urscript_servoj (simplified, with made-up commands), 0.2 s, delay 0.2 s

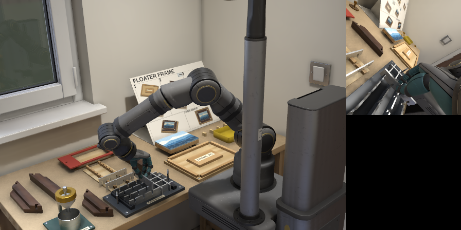R joints -77 36 -22 90 -10 89 147, 299 276 75, 0 -5 -100, 2 -100 5, 0, tips 13 34 105, 18 46 105, 4 46 105. Torso joints 523. Base. Camera -700 928 749, 73 -58 -36, -63 -77 -4
servoj([-1.3421, 0.6204, -0.3871, 1.5762, -0.1719, 1.5607, 2.5593])
rq_move(255)
set_thumb([0.013, 0.034, 0.105])
set_index([0.018, 0.046, 0.105])
set_middle([0.004, 0.046, 0.105])
set_torso([0.523])
set_base([0.000, 0.000, 0.0000])

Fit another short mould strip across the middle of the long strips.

servoj([-1.3406, 0.6242, -0.3860, 1.5822, -0.1638, 1.5542, 2.5678])
set_thumb([0.015, 0.045, 0.101])
set_index([0.017, 0.039, 0.102])
set_middle([0.004, 0.041, 0.103])
set_base([0.000, 0.000, -0.0003])
